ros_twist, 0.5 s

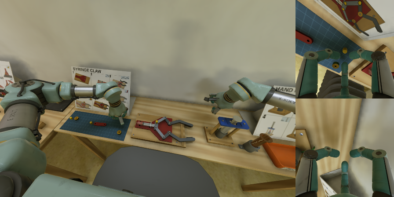R 572 -323 120, 44 -8 -89, 80 -42 43, 29, tips 0 -22 133, 19 11 132, -19 11 133. L 424 244 42, 0 0 -100, 91 -41 0, 26, tips 0 21 133, 18 -11 132, -18 -10 132. Base. Camera 106 14 582, 70 12 -71, 17 -98 0

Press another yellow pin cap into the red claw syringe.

right_twist: {linear: {x: 0.000, y: 0.000, z: 0.000}, angular: {x: 0.00, y: 0.00, z: 0.00}}
right_gripper: {position: 0.029}
right_thumb: {thumb_x: 0.000, thumb_y: 0.000, thumb_z: 0.000}
right_index: {index_x: 0.000, index_y: 0.000, index_z: 0.000}
right_middle: {middle_x: 0.000, middle_y: 0.000, middle_z: 0.000}
left_twist: {linear: {x: 0.001, y: -0.003, z: -0.067}, angular: {x: 0.00, y: 0.00, z: 0.00}}
left_gripper: {position: 0.026}
left_thumb: {thumb_x: 0.000, thumb_y: 0.000, thumb_z: 0.000}
left_index: {index_x: 0.000, index_y: 0.000, index_z: 0.000}
left_middle: {middle_x: 0.000, middle_y: 0.000, middle_z: 0.000}
cmd_vel: {linear: {x: 0.000, y: 0.000}, angular: {z: 0.000}}
